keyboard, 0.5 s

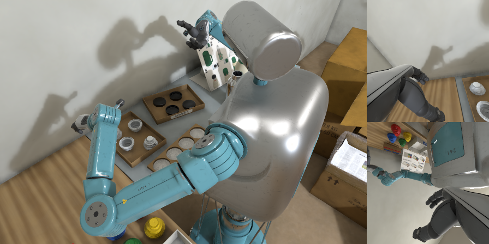R 3 382 819, -63 -51 -58, 41 42 -81, 68, tips 15 5 125, 21 88 126, 4 88 125. L -337 681 648, -4 95 31, 97 12 -23, 83, tips 15 2 125, 21 -96 125, 4 -96 125. Base. Camera 1796, -1 70 72, 100 1 0

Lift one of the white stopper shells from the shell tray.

R> d4 f7 w11 k13 q3 l16 L> d16 f57 w43 k4 e6 l1
